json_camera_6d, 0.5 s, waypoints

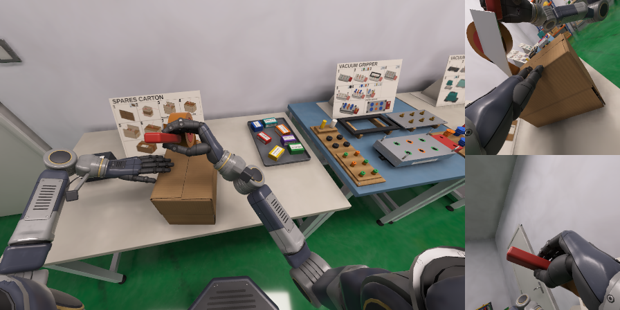R -153 -43 395, -97 1 -23, 0 -100 -1, 16, tips 13 28 124, 21 59 125, 4 60 126, -12 62 121, -28 62 109. L -299 99 598, 35 54 76, -90 41 12, 34, tips 57 -104 74, 27 -147 92, 4 -157 97, -18 -147 94, -40 -123 85. Base. Head -3 47. Camera 1408, 0 -68 -73
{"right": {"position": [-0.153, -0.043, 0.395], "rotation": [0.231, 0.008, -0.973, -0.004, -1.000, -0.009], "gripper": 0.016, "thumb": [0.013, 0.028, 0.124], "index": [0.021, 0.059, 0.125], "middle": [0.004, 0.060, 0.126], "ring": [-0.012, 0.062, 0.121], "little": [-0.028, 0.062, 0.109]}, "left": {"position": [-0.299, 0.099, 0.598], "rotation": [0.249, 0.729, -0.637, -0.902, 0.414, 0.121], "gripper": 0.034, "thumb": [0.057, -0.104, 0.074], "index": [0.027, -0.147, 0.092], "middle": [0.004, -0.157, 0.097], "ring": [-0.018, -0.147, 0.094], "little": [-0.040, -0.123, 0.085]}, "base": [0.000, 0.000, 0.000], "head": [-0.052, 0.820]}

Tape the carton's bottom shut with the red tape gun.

{"right": {"position": [-0.150, 0.050, 0.352], "rotation": [0.239, 0.156, -0.958, -0.002, -0.987, -0.162], "gripper": 0.001, "thumb": [0.025, 0.063, 0.110], "index": [0.020, 0.047, 0.121], "middle": [0.004, 0.054, 0.123], "ring": [-0.012, 0.057, 0.119], "little": [-0.029, 0.056, 0.108]}, "left": {"position": [-0.299, 0.102, 0.602], "rotation": [0.247, 0.726, -0.642, -0.911, 0.400, 0.101], "gripper": 0.018, "thumb": [0.056, -0.104, 0.074], "index": [0.027, -0.142, 0.098], "middle": [0.005, -0.150, 0.105], "ring": [-0.017, -0.142, 0.100], "little": [-0.040, -0.123, 0.085]}, "base": [0.000, 0.000, 0.000], "head": [-0.053, 0.819]}
